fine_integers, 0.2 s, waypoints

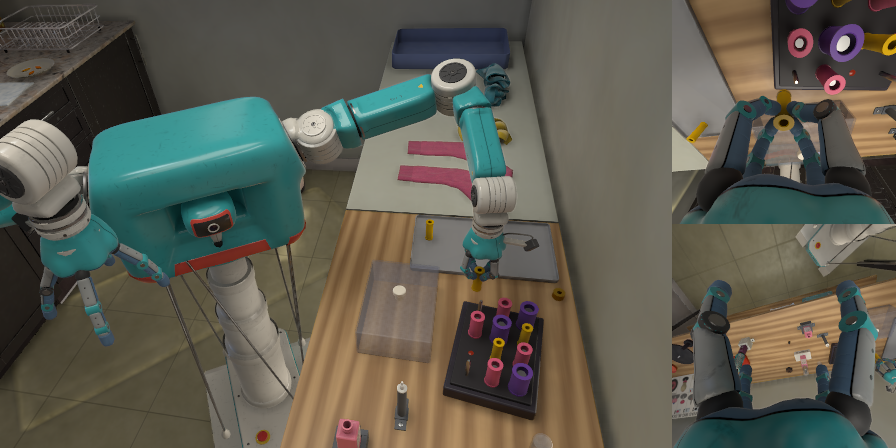R 468 -135 485, 0 0 -100, 0 100 0, 126, tips 0 -73 123, 72 0 123, 0 72 123, -72 0 123. L 369 517 161, -1 -1 -100, 99 11 -2, 14, tips 0 13 122, 14 0 122, 0 -14 122, -14 0 122. Base. Camera 989 54 969, -73 19 -66, 31 95 -8
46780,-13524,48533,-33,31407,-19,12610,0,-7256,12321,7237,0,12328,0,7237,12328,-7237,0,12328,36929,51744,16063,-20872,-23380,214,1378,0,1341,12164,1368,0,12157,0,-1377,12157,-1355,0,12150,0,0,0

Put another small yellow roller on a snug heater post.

46793,-13545,48517,-11,31423,5,12610,0,-7253,12323,7235,0,12329,0,7235,12329,-7235,0,12329,38667,51613,16123,-20932,-23325,148,0,0,-1560,9817,-2570,0,8428,0,2492,8423,2581,0,8424,-4,-1,5
